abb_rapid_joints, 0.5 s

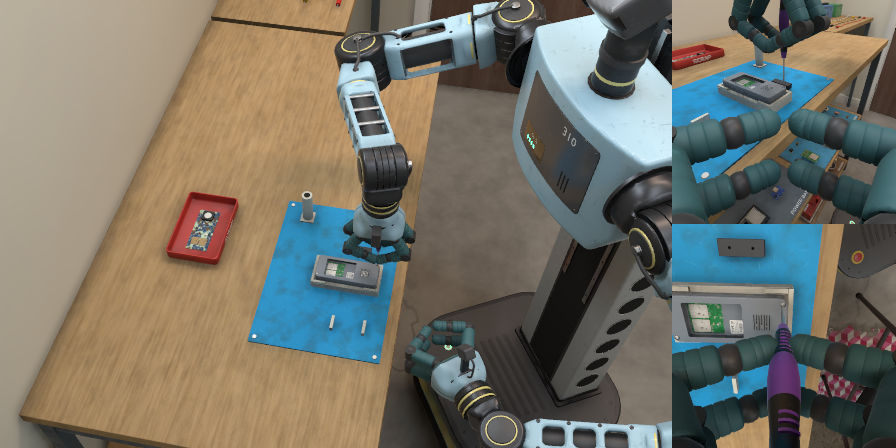R joints 74 22 -77 106 -102 99 108, 403 -13 83, 0 3 -100, -89 46 1, 3, tips 18 -10 107, 19 9 107, -19 5 109, -19 -4 109. L joints -8 63 -18 112 145 -55 -10, 375 142 76, 11 -99 -12, -99 -11 0, 3, tips 19 10 109, 19 -10 109, -19 -10 109, -19 10 109. Torso joints 653. Base. Camera 707 680 1135, -19 -59 -79, -95 31 0
T_ROB_R: MoveAbsJ [74.5,21.8,-76.8,105.6,-102.0,99.0,108.2], vmax, fine, tool0;
T_ROB_R: g_MoveTo 2.9;
T_ROB_R: Set_thumb [18.2,-9.8,107.1];
T_ROB_R: Set_index [18.6,9.3,107.4];
T_ROB_R: Set_middle [-18.6,4.9,108.7];
T_ROB_R: Set_ring [-18.6,-4.4,108.9];
T_ROB_L: MoveAbsJ [-8.2,63.0,-17.9,111.8,144.8,-54.8,-10.4], vmax, fine, tool0;
T_ROB_L: g_MoveTo 3.4;
T_ROB_L: Set_thumb [18.6,10.0,109.4];
T_ROB_L: Set_index [18.6,-9.6,108.7];
T_ROB_L: Set_middle [-18.6,-9.7,108.9];
T_ROB_L: Set_ring [-18.6,10.2,108.8];
Set_torso [652.6];
Set_base [0.0,0.0,0.0];

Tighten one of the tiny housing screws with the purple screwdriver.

T_ROB_R: MoveAbsJ [77.9,23.0,-80.0,109.1,-97.4,98.2,36.4], vmax, fine, tool0;
T_ROB_R: g_MoveTo 0.0;
T_ROB_R: Set_thumb [17.7,0.2,99.6];
T_ROB_R: Set_index [27.6,-5.7,92.5];
T_ROB_R: Set_middle [-18.6,-13.1,92.2];
T_ROB_R: Set_ring [-18.6,13.6,91.6];
T_ROB_L: g_MoveTo 3.3;
T_ROB_L: Set_thumb [18.6,9.7,108.9];
T_ROB_L: Set_index [18.6,-9.8,108.9];
T_ROB_L: Set_middle [-18.6,-9.8,108.5];
T_ROB_L: Set_ring [-18.6,9.6,108.6];
